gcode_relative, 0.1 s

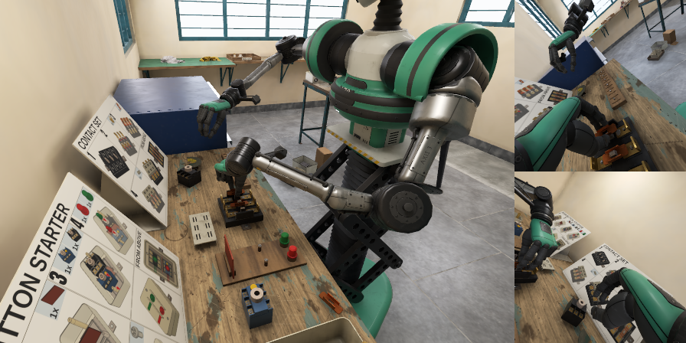R 471 -237 151, 44 32 -84, 68 49 54, 15, tips 15 32 124, 24 62 126, 6 61 125, -10 40 66, -21 40 59. L 437 -12 60, -2 -15 -99, -3 99 -15, 11, tips 15 -32 125, 24 -58 126, 7 -59 125, -10 -43 56, -22 -42 51. Base. Camera 607 627 504, -30 -81 -50, -94 33 2

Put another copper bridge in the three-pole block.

T2 G91 G1 X-0.6 Y0.6 Z-2.4 A0.0 B0.0 C0.0 S0.0
